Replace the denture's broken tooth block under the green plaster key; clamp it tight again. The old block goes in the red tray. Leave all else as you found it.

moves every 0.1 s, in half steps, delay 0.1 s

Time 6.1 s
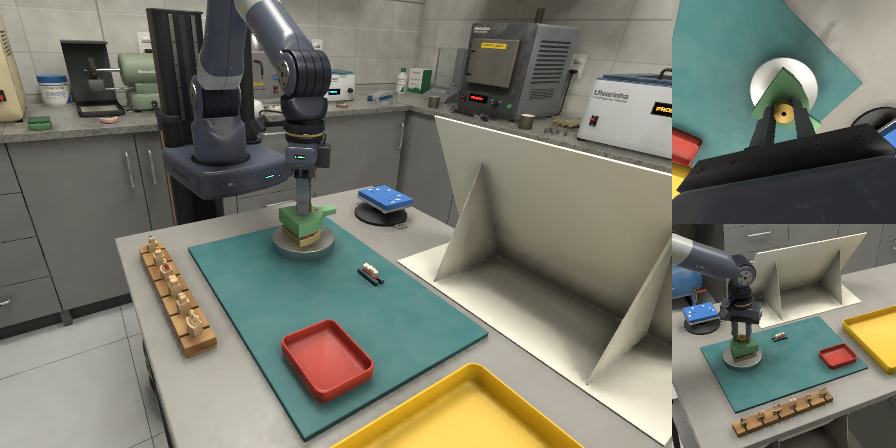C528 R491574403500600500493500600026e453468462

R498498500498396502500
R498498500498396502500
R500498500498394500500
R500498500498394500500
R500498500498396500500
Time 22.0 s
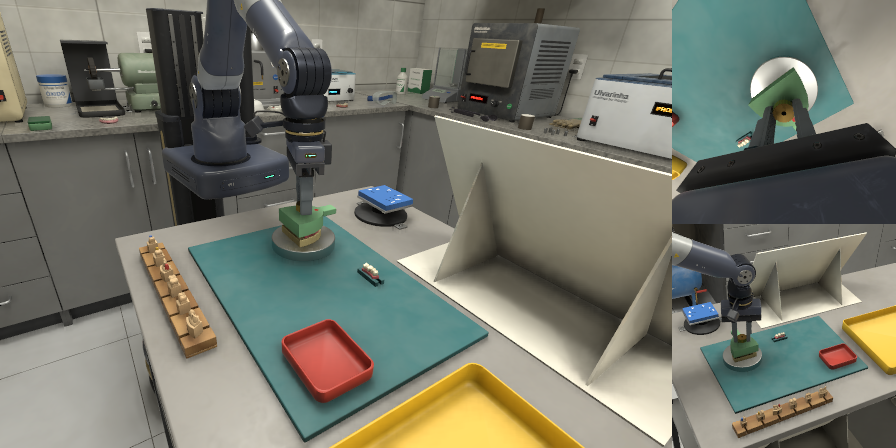C528 R491573403500600500464500593027e453468462

R498500500500394500500
R498500500498398500500
R498500500498396500500
R498500500500394500500
R498500500500394502500
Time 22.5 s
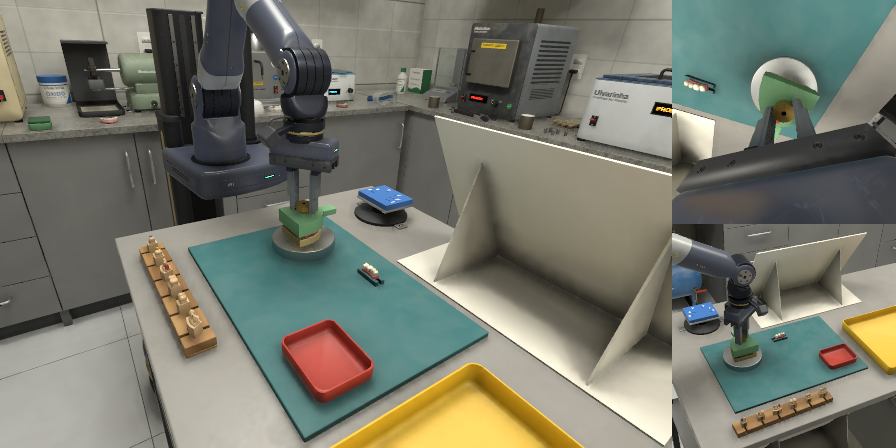C528 R491573403500600500402500520027e453468462

R500500500498394502500
R500500500498394500500
R500500500500396500500
R500500500500394502500
R500500500500396500500
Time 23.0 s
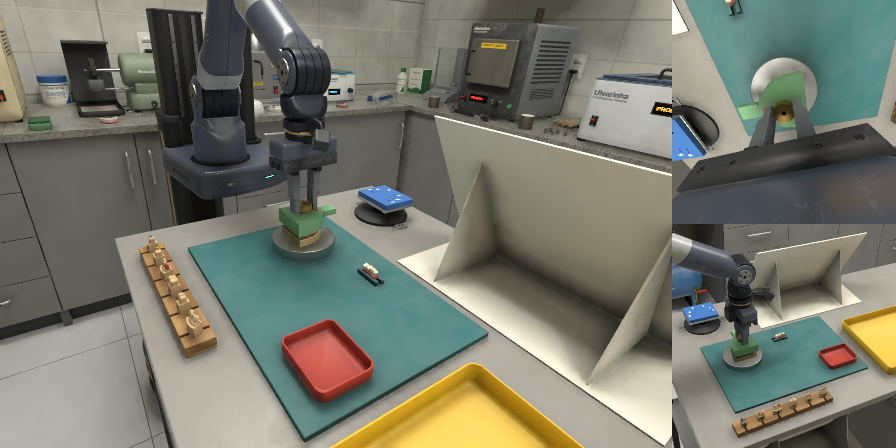C528 R491573403500600500430500428027e453468462

R500500500498396500500
R500500500498394500500
R500500500500396500500
R500498500500394500500
R500498502498394500500
